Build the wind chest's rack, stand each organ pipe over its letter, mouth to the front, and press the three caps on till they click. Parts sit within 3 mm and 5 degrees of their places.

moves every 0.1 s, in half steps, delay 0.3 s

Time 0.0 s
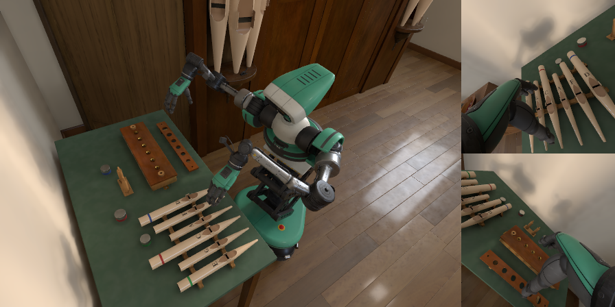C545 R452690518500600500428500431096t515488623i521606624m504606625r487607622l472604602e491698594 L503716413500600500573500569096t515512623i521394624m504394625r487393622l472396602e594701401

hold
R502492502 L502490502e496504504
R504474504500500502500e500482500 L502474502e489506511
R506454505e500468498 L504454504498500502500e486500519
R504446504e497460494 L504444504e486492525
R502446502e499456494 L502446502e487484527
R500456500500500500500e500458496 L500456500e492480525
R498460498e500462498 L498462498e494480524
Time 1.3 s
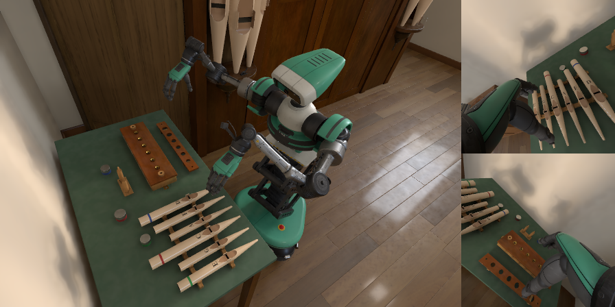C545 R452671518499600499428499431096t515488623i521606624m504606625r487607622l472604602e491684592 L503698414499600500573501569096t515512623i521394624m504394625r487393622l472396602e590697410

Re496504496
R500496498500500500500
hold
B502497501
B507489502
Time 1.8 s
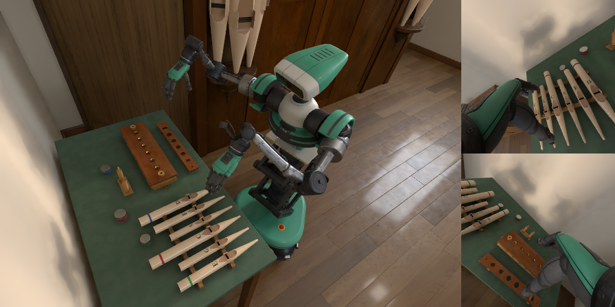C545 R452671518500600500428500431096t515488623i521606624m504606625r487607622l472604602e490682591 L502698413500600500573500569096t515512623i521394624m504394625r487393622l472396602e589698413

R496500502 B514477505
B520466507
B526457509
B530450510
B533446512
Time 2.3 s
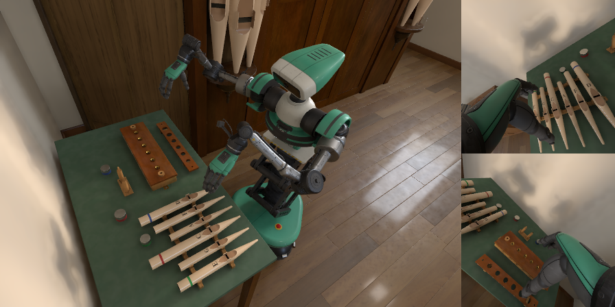C545 R446670518499600500429500430096t515488623i521606624m504606625r487607622l472604602e485682592 L498697414500600500572500570096t515512623i521394624m504394625r487393622l472396602e584697415

B534445512
B533446512
B531450511
B527456509
B521465507
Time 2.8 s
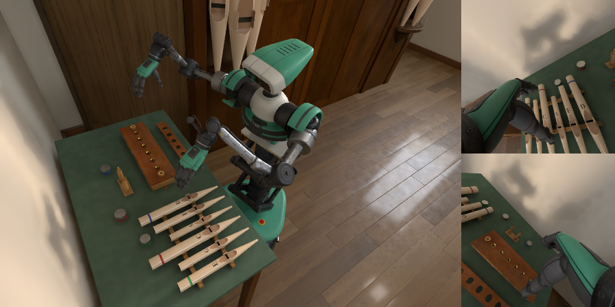C545 R415671520500600500431500427096t515488623i521606624m504606625r487607622l472604602e453682595 L470698418500600500569500572096t515512623i521394624m504394625r487393622l472396602e559697421

B514476505
B508488503
hold
hold
hold
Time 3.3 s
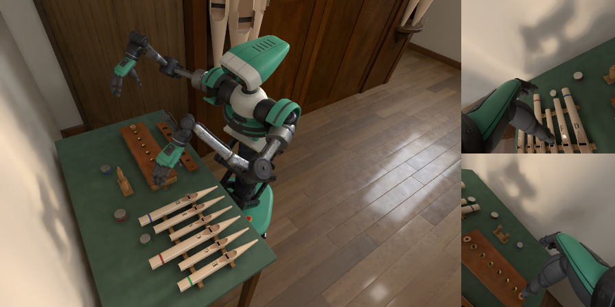C545 R393671521500600500433500425096t515488623i521606624m504606625r487607622l472604602e428682596 L451698420501600500567500574096t515512623i521394624m504394625r487393622l472396602e539697426

hold
hold
hold
hold
hold
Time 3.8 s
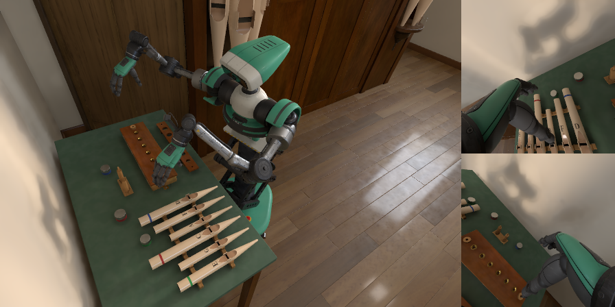C545 R394671520500600500433500425096t515488623i521606624m504606625r487607622l472604602e426682596 L452698420500600500567500574096t515512623i521394624m504394625r487393622l472396602e538697426

hold
Ri501500500r500487501l500497502
Ri502500500m501500500r500460494l502476507
Rm502500500r502439468l506444494
Ri502500500m502500500r503449451l507439465
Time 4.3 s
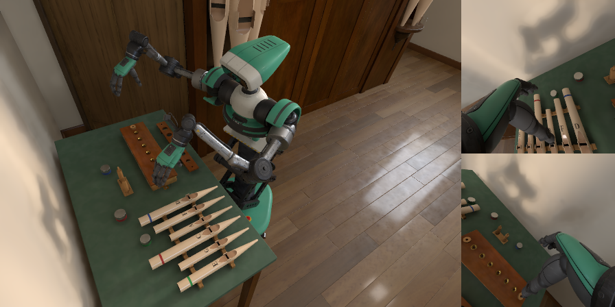C545 R394671520500600500433500425096t515488623i521606624m504606625r487606622l472604602e426682596 L452698420500600500567500574096t515512623i521394624m504394625r487393622l472396602e538697426

Rr502475453l504462454
Rr501495474l501490464
Rl500500488
R500500500t500501500i500497501m500499500r500500497l501501495 Lt500499500i500501500m500501500r500501500l500501500
R493510487500498500500t500506501i500490501m500493500 L517496494500498500500t500494501i500506501m500507500r500507500l500505503
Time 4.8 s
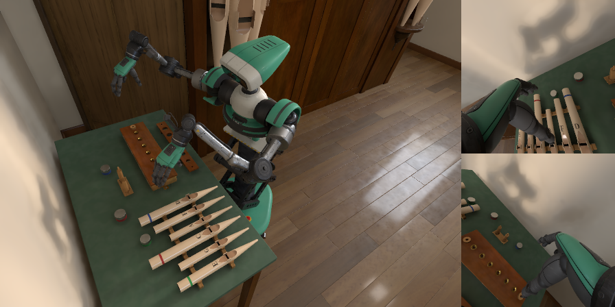C545 R394671520500600500433500425096t515488623i524605624m506606625r490540572l478538569e426682596 L452698420500600500567500574096t515512623i521394624m504394625r487393622l472396602e538697426

R485524470500496500500t500511501i500486501m500488500 L538492483500496500500t500489501i500511501m500512500r500512500l500508504
R475542447498494500500t500515501i500488500m500488500 L563488470500494500500t500485501i500514501m500512500r500512500e548502476
R464554430498492502500t500513500i500490500m500488500 L586484458500490500500t500487500i500512500m500512500r500512500l501507503e578484463
R458568414498490502500t500512500i500489500m500488500 L605478448500488500500t500498500i500501500m500501500r500506500l501506503e611462456
R455576403498490502500t500513500i500489500m500488500 L618474443502488500500t500487500i500507500m500505500r500507500l500508503e628448462
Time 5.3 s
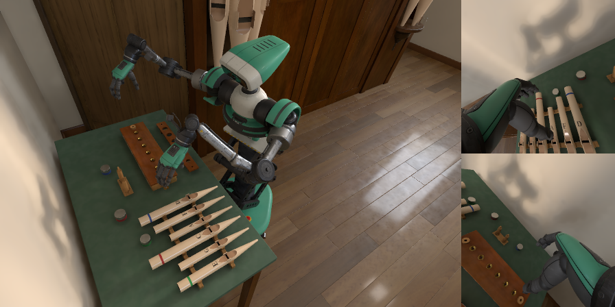C545 R391674516500600500435500424084t515496624i524593626m506597625r490540566l479539560e426682595 L457697418500600500566500575086t515504624i521403625m504403625r488402622l472402605e541698425

R463582398498490502500t500513500i500489500m500488500 L624474441502488500500t500497500i500503500r500502500l500506502e629458476
R474586395496488502500i500495500m500493500 L626476443502486500500t500497500m500505500r500503500e615480491
R490588393496488504500t500502500i500496500m500495500 L627480448502486500500t500495500i500502500e608494502
R504588394496488504500t500498500m500499500 L629484452502486498500t500501500i500501500m500502500l500500499
R520588395498490502500t500507499i499494499m500495499r500501499l500500499 L630492458502486498500
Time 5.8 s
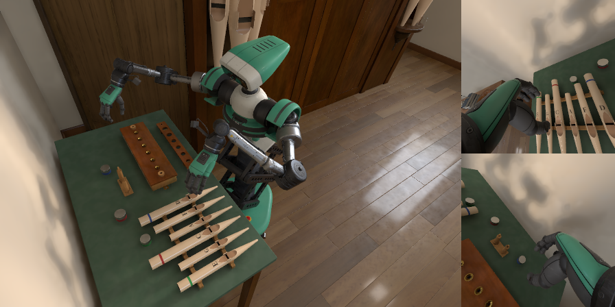C545 R381693492500600499442499419047t515516624i524577626m506579625r490540566l479539560e421688582 L486691404499600499557501582062t515490625i521414626m504412625r488413622l473414610e568690416

R532586398498490502500t500502500i500499500m500498500r500501500 L628496466502486498500l500500499
R537578407496490502500t500508499i500496499m500496499r500500499 L621502473500488498500l499495498
R536572419496490502500t500498500i500502500m500501500r500500501 L612504480500488500500
R530568437498494502500i500502500m500501500 L610508486500488500500
R522566454498496502500 L609512490500488500500
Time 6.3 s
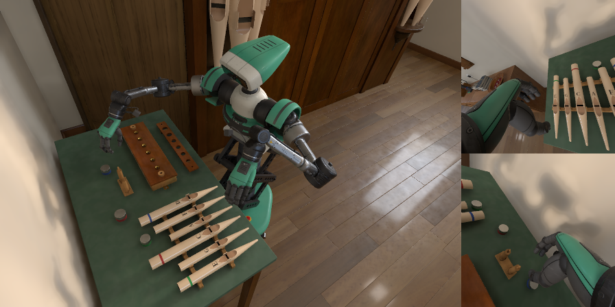C545 R384716465499600498451497413037t515521624i523573625m506574625r490540566l479539559e419696566 L519689392499600500547500588062t515491625i521415626m504414625r488414622l474419611e598689420

R513560473 L609518494502488498500
R507552487498498500500e504514498 L608520500502488500500e596440611
R503542494 L610522502500488500500e579448618
R500528500 L610524504500488500500e563462616
R500516500 L608526504500490500500
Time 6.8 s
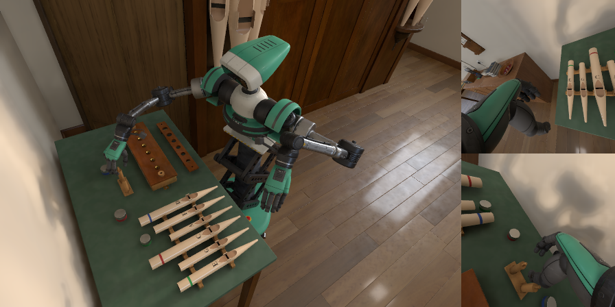C545 R390733452499600496455496411040t515520624i524574625m506575625r490540566l479539559e421704556 L547692389500600501537499593062t515491625i521415626m504414625r488414622l474416611e627680439

R500504500 L604524504500490500500
L596522503500490500500
L584520504500490500500
L570518503500492500500
L556514503502494498500
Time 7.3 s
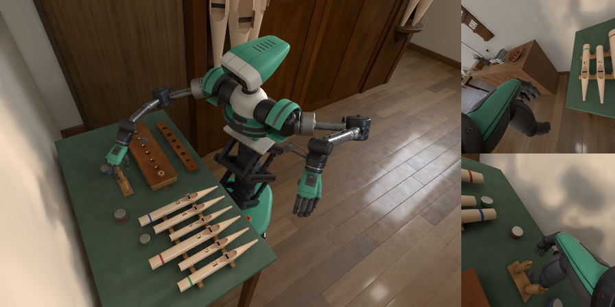C545 R390739451499600496455496411040t515519624i524574625m506575625r490540566l479539559e421706557 L575699390499600500528500596062t515491625i521415626m504414625r488414622l474416611e643671468

L540510502500496498500
L528506501500496500500
L516502499500498500500
hold
hold
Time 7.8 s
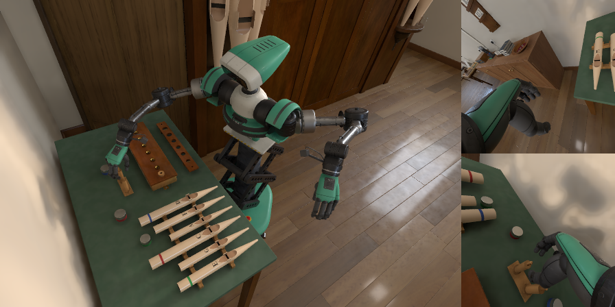C545 R390739451499600496455496411040t515519624i524574625m506575625r490540566l479539559e421706557 L590703391500600500523500597062t515491625i521415626m504414625r488414622l474416611e645671481

hold
R500500500
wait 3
R500518500
R500538500
R500552500
R498552498
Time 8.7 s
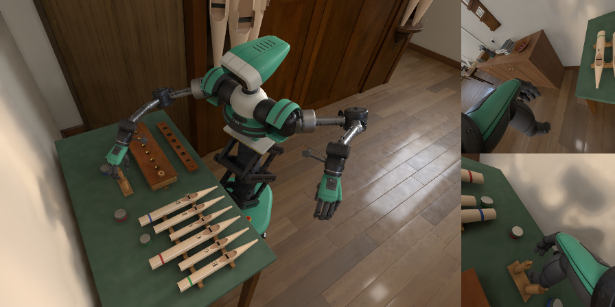C545 R390739451499600496455496411040t515519624i524574625m506575625r490540566l479539559e421706557 L591703390500600500522500598062t515491625i521415626m504414625r488414622l474416611e646671483

R498548498
R500542500500500502500
R502530500
R500520500
hold
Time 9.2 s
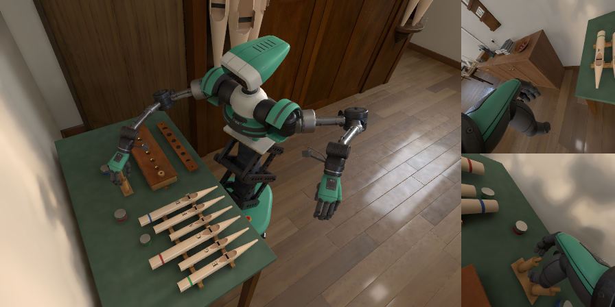C545 R390750451499600496455496411040t515519624i524574625m506575625r490540566l479539559e423710557 L591703390500600500522500598062t515491625i521415626m504414625r488414622l474416611e646671483

R500502500
hold
hold
hold
hold
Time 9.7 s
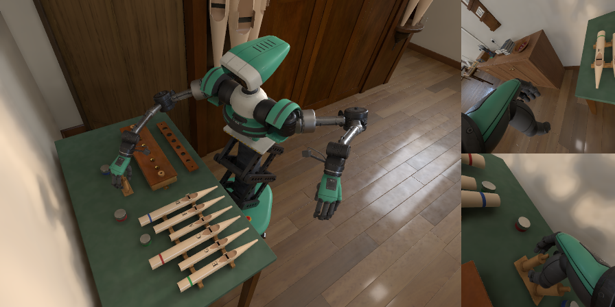C545 R390755451498600496455495411040t515519624i524574625m506575625r490540566l479539559e423712557 L591703390500600500522500598062t515491625i521415626m504414625r488414622l474416611e646671483

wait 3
Rt500505500i500495500m500495500
Rt500511500i500489500m500490500
Rt500511500i500488500m500489500
Rt500507500i500496500m500493500
Rt501507498i499496499m500496499r500500499
Rt502520493i498489497m500490496r500500497l500500498
Rt504532486i498482494m499484493l501500497
Rt504533485i498482493m499483492r500500497
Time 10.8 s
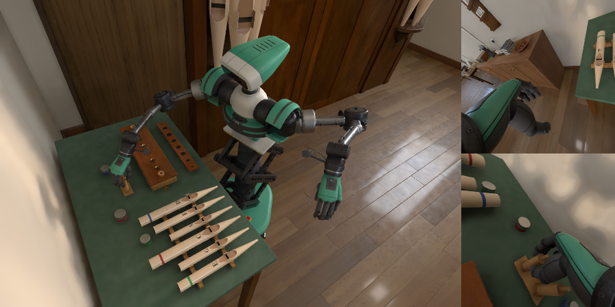C545 R390755451498600496455495411019t515530624i524563625m506564625r490540566l479539559e423712557 L591703390500600500522500598062t515491625i521415626m504414625r488414622l474416611e646671483

Ri497482493r500500497l501501497
Rt503530486m501485493r500500497
Rt502527488i497484494m501487494r500500497l500501498
Rt502523490i498486495m501489495r500500497l500500498
Rt501520493i498487496m500490496l500500498
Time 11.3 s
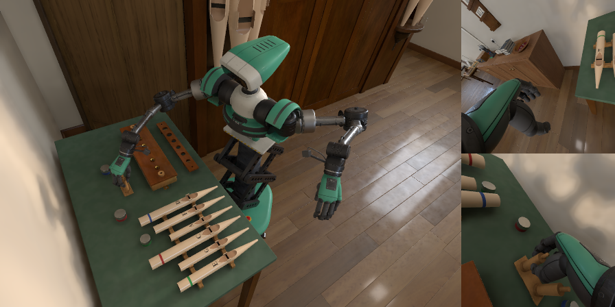C545 R390755451498600496455495411012t516534623i524562625m505561624r490540562l479539556e423712557 L591703390500600500522500598062t515491625i521415626m504414625r488414622l474416611e646671483

R500486500t502529487i497482493m499485493r500501497l500501498
R498462500t503532485i497481492m499484492l500501498
R500436502t503533484i497481492
R502418502m500484492r500501499l500501499e490466499
R521418510 L500500502
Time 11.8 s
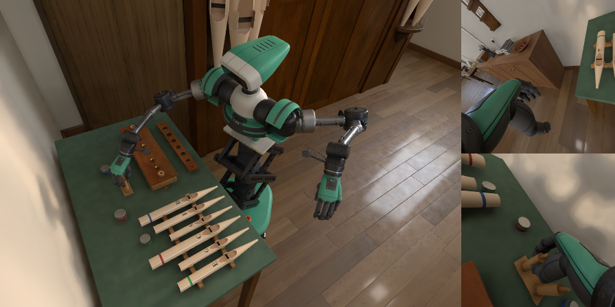C545 R390755451498600496455495411013t516534623i524562625m506561625r490540558l479540553e423712557 L591703390500600500522500598062t515491625i521415626m504414625r488414622l474416611e646671483

R550430523502496500500r500502499
R583450536502494498500
R604462546500494498500 L500498500
R612474549500494498500
R608480546502492498500
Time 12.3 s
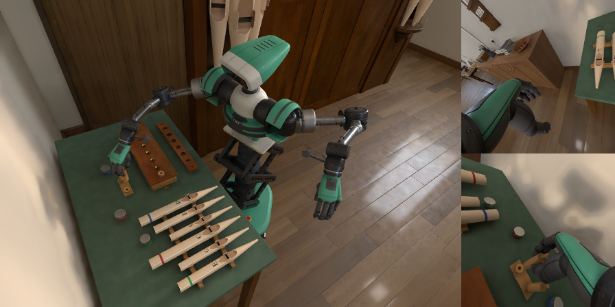C545 R395736453498600496456495410012t515534623i524561625m506561625r490542556l478542551e421705560 L591703390500600501522500598062t515491625i521415626m504414625r488414622l474416611e646671483

R593488541502492498500
R579498534502494498500e500492526
R558512525
R535526515
R517534508500498498500
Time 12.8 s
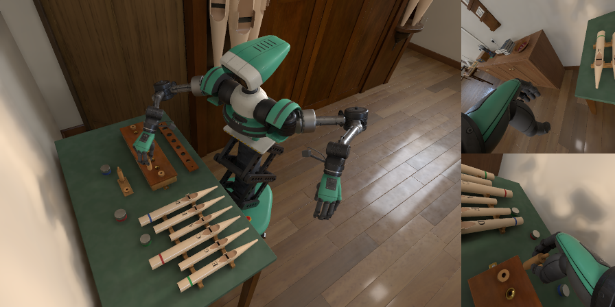C545 R421729464498600496461495408012t515534623i524561625m506561625r490543556l478542551e421703571 L591703391499600500522500598062t515491625i521415626m504414625r488414622l474416611e646671483

R508530503
R502520502
hold
hold
hold
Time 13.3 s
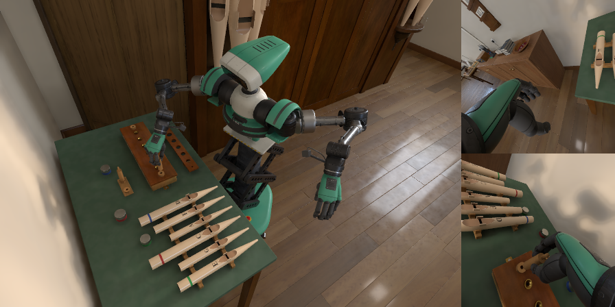C545 R429735468498600496463495407012t515534623i524561625m506561625r490543556l478542551e422704575 L591703390500600500522500598062t515491625i521415626m504414625r488414622l474416611e646671482

R498510500498500500500
R498520500496500502500
R500522502496500502500
R502516500
R500518500
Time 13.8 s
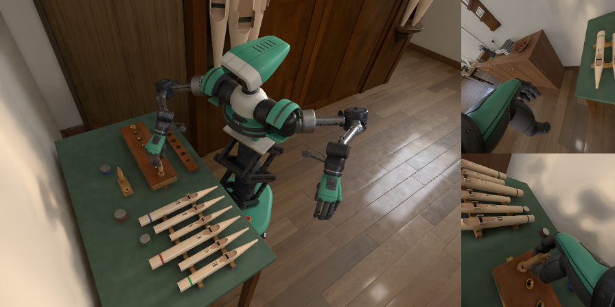C545 R429737468498600495463495407012t515534623i524561625m506561625r490543556l478542551e422705576 L591703390500600500522500598062t515491625i521415626m504414625r488414622l474416611e646671483

R500524500
R500528502
R500530502
R500528502t505532485i496480492
Rt505533484i497482493
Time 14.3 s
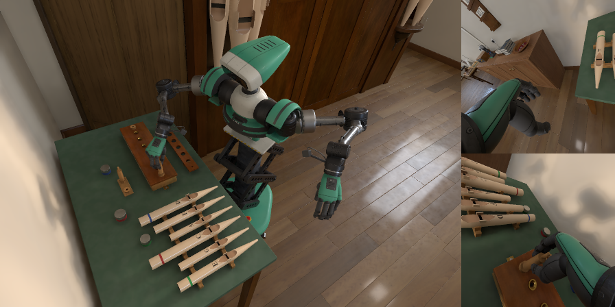C545 R429741468497600493463492407012t515534623i524561625m506561625r490543556l478542551e423706577 L592703391499600500522500598062t515491625i521415626m504414625r488414622l474416611e646671483

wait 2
R500520500t502518494i498491497m500491497
R500518500t499500500i499500500m500499500
R500516500t500499500i499501500m500501500
R500508500t500499500i499502500m500502500
R500498500t500499500i499502500m500502500
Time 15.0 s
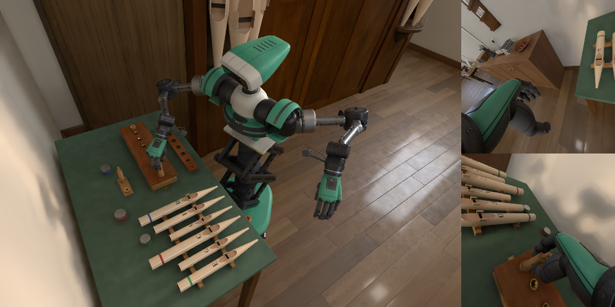C545 R429742468497600492463492407012t515534623i525561625m506562624r490543556l478542551e423706578 L592703391499600500522500598062t515491625i521415626m504414625r488414622l474416611e646671482

R500490500t500498500i499502500m500503500
R500470500t500490500i500509500m500509500r500499504l501498502
R500448500t500488500i500510500m500510500l500499503
R498426498502500500500t500491501i500507500r500498507l501498506
R496410498504502500500i500503500l500500504
